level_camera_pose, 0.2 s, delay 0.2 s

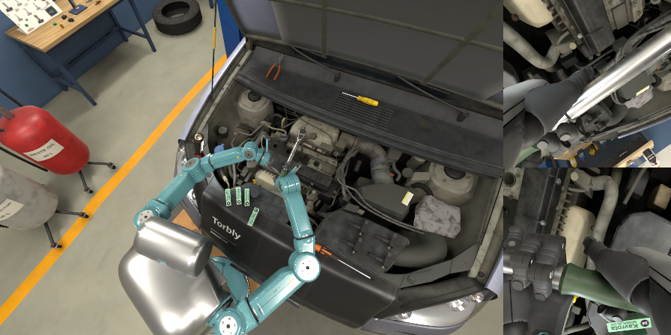R 34 968 485, -48 40 78, 29 91 -29, 0, tips 60 98 79, 21 46 85, 4 37 72. L 142 919 490, 90 -28 -34, -25 -96 13, 0, tips 65 -97 78, 21 -37 66, 4 -39 59. Base. Camera 2006, -6 88 48, 100 7 0
R509742371452540578529591471000t500500500i500500500m500500500 L535730372590472466475404513000t500500500i500500500m500500500 B500500500

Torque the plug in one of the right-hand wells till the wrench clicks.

R505742374458540581527591469000t495501499i500498492m501503492 L532730375588475460479403514000t499501502i500499494m500497494
